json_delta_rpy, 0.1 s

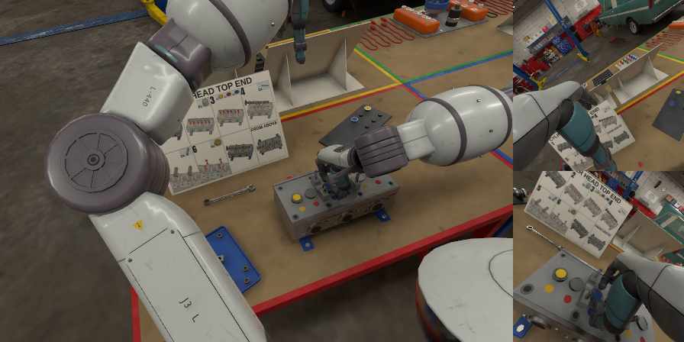R 611 -55 112, 0 0 -100, 100 0 0, 13, tips 24 34 133, 26 80 135, 9 55 82. L 804 -16 438, 0 0 -100, -100 0 0, 119, tips 22 14 152, 30 -130 154, 6 -130 154. Base. Camera 169 248 752, 66 -16 -73, -32 -94 -9

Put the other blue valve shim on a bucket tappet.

{"right": {"grip": 0.12, "middle": {"middle_x": 0.0, "middle_y": -0.5, "middle_z": 3.4}}}
